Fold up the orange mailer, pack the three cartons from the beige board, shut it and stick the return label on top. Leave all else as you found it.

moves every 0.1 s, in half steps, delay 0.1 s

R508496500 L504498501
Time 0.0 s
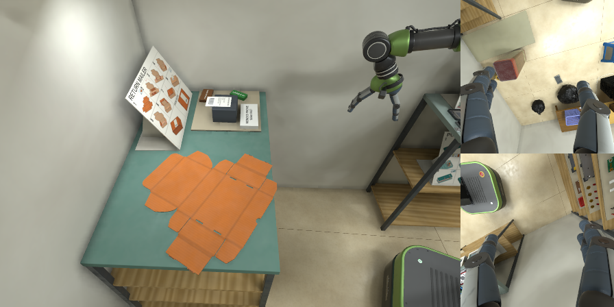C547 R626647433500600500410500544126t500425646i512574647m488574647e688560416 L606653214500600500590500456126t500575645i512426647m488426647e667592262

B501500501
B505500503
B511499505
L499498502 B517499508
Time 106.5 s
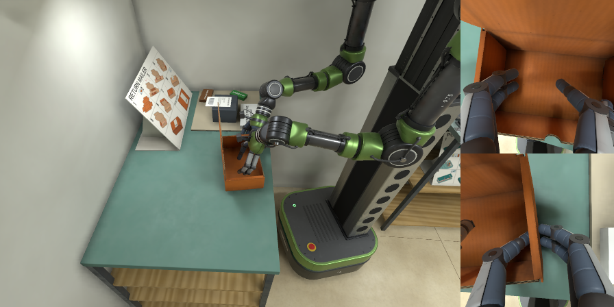C547 R513692445451587496496502600008t500486644i512510645m488512645e621637493 L508690409454588488489507599060t500539646i512462647m488462647e621637381

Rt500485500i500515501m500513501 L500536500
Rt500484501i500517502m500516502 L502522501
Rt500488501
Ri500509501m500509501
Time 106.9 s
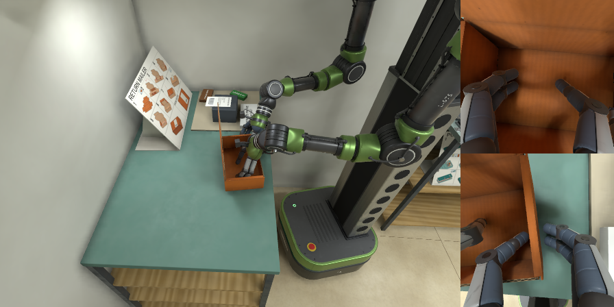C547 R513691445451587496496502600035t500472645i512524646m488524646e621637493 L507693410452587489490507599059t500538645i512462647m488461646e620637382

hold
Lm500501501
Lt500502501
Lt500503501m500502501
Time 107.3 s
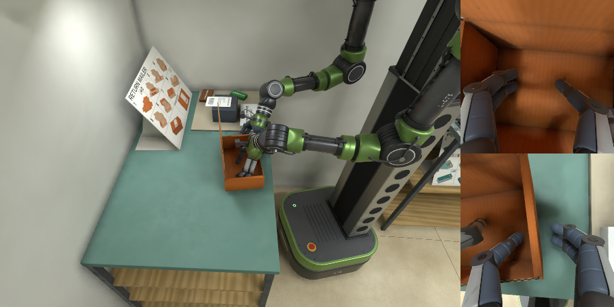C547 R513691445451587496496502600043t500469645i512530647m488530646e620637493 L507693410452587489490507599059t500538645i512462647m488461646e620637382

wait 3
R496500499 Lt500503501
Lt500504501
hold
hold
Lm500502502
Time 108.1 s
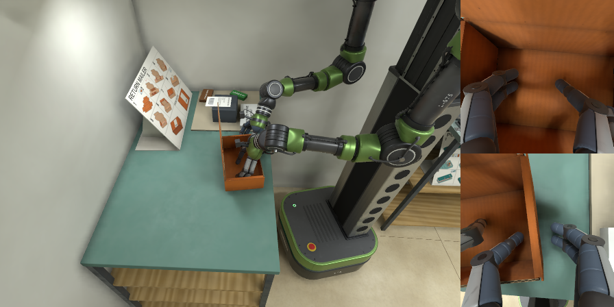C547 R513691445451587496496502600043t500469645i512530647m488530646e620637493 L507693410452587489490507599059t500538645i512462647m488462646e620637382

hold
Lt500504501
R500478500t500502500i500499500m500499500 L504522499m500502501
R502436501t500506499i500495499m500495499 L504524499
R506402502t500502500i500498500m500498500 Lt500504500
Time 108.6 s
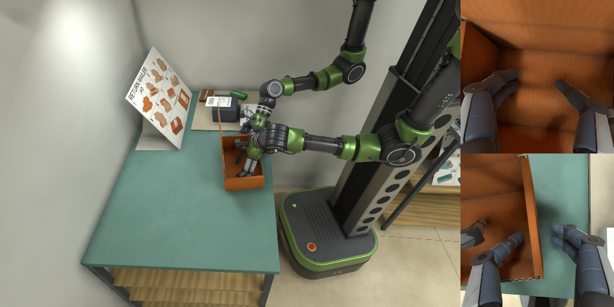C547 R513688445451587496495502600041t500471645i512529646m488529646e620637493 L507693410452587489489507599059t500538646i512462647m488462647e620637382

R507388504497502497500t500506499i500494499m500495499 Lt500505500
R509406511492508492500t500498501i500501501m500501501
R507438521484514483500
R504470528477518477500 L504524499
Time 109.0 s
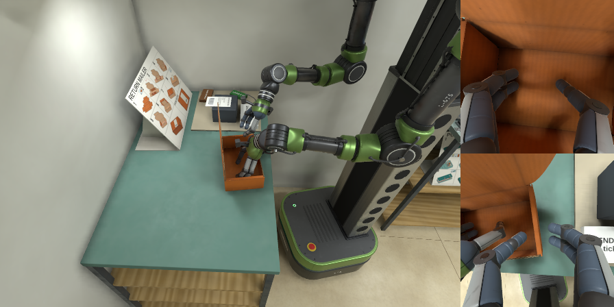C547 R515673446454589494499506600037t500473645i512527647m488527647e621637493 L507693410452587488489507599060t500539645i512462647m488462647e620637382

R498490535472522473500m500501500
R492498537471522471500i500501500
R485502539469524470500 Lm500501501
R478504540469522470500 Lt500505501
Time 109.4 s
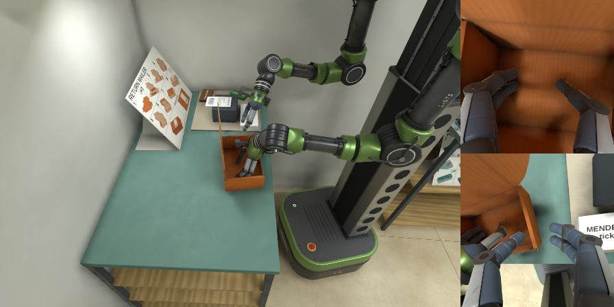C547 R514672452467593484513521597040t500471646i512528647m488528647e619637490 L507693410452587488489507599060t500539645i512462647m488462647e620637382

R472504540468522472500
R464504538468522472500
R461504537469520470500
R454504537467518470500
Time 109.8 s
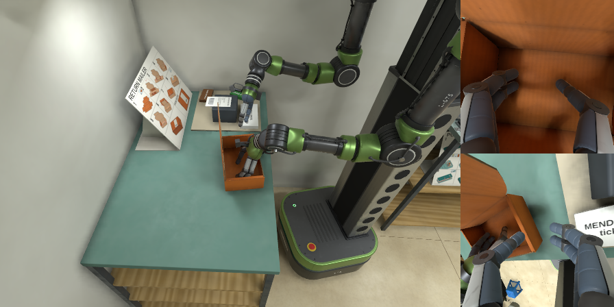C547 R510672458479593470529535589040t500471646i512528647m488528647e612638489 L507693410452587489489507599060t500539645i512462647m488462646e620637382

R448504535467516470500
R445504532467514470500 Lt500505502
R444504530467512470500
R441504525467510468500
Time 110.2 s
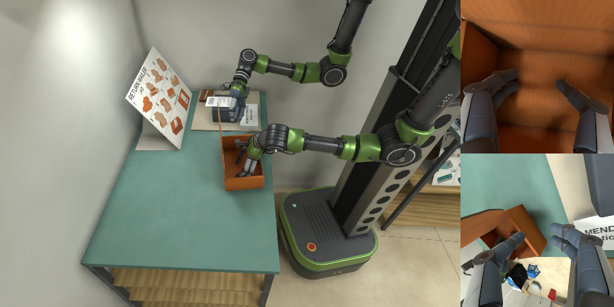C547 R502673463491588454542545579040t500471646i512528647m488528647e599637490 L507693410452587489489507599059t500538646i512462647m488462647e620637382

R436504519469506469500 Lm500501501
R429502509474504474500
R421502494481502480500
R433500471487502488500 Lt500506500
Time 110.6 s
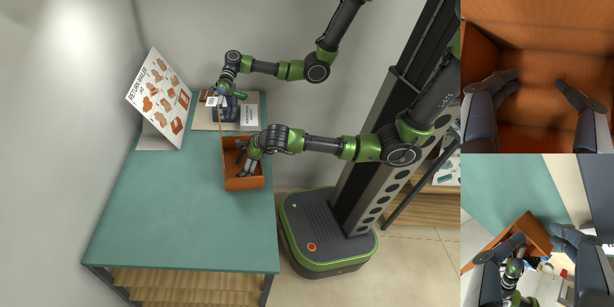C547 R492673464503581441552549570040t500471646i512528647m488528647e584634494 L507693410452587489490506599059t500538646i512462647m488462647e620637382

R464500444
R503500438
R539500459
R559496481498502501500 Lt500507501
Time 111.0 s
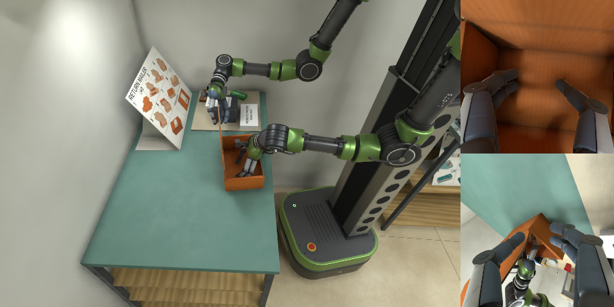C547 R489673456505579439553550568040t500471646i512528647m488528647e581633492 L507693410452587489489507599060t500539645i512462647m488462647e620637382

R569494492495504505500
R566490486493504509500
R560486471495504517500
R547484457499502525500
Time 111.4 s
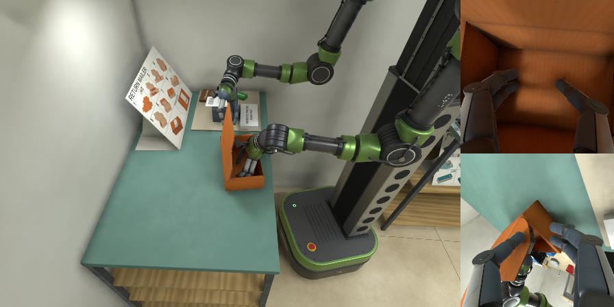C547 R499672454500577437553554566040t500471646i512528647m488528647e594636491 L507693410452587489490507599059t500538646i512462647m488462647e620637382

R534486445505500535500
R516488442511500541500
R500492442515500544500t500499500
R484496446517500544500t500498500
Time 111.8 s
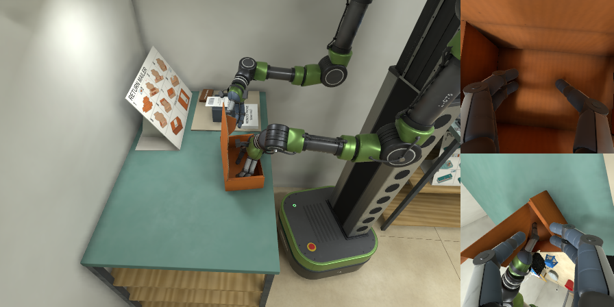C547 R503670446484579441542560568039t500473645i512528647m488528647e605638489 L507693410452587489489507599060t500539646i512462647m488462647e620637382

R472498446517498542500 Lt500507500
R464500452516498538500t500497500
R456502456518500532500t500496500
R459502468514500523500
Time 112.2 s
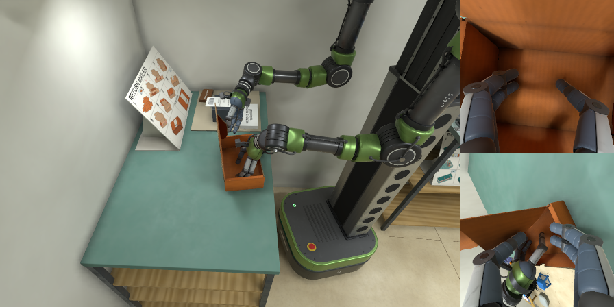C547 R497670439467579448528561574038t500473645i512528647m488528647e606638489 L507693410452587489489507599060t500539645i512462647m488462646e620637382

R472502480t500496501 Lt500507501m500500501
R486502492504500507500t500496501
hold
hold
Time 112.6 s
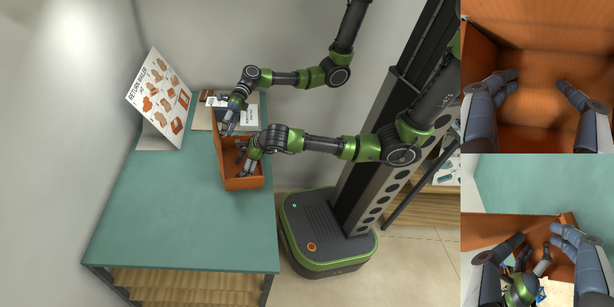C547 R494670436462579451524559577041t500470645i512528647m488528647e605638488 L507693409452587489489507599060t500539645i512462647m488462646e620637382

hold
R520500516491500487500
R540500534482500474500
R554500551481500465500t500499501 Lm500499501
R558500560483500466500t500495500i500505500m500505500
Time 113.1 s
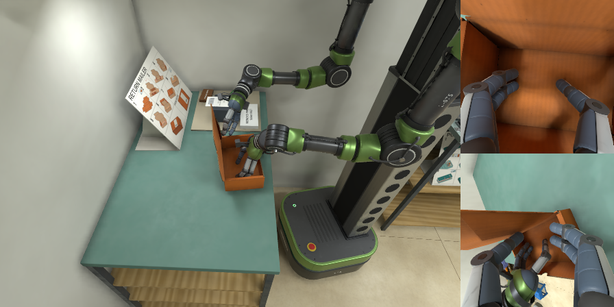C547 R498670439468578447529561574043t500469646i512528647m488528647e607638489 L507693409452587489489507599060t500539645i512462647m488463646e620637382

R565500564493500475500t500489500i500510500m500510500
R571502559501498488500t500488499 L504520499t500509501i500497500m500496501
R559500535515494498500t500493500 L506498500t500510501m500496501
R538502505526488505500t500500499 L510472501t500511501m500495501
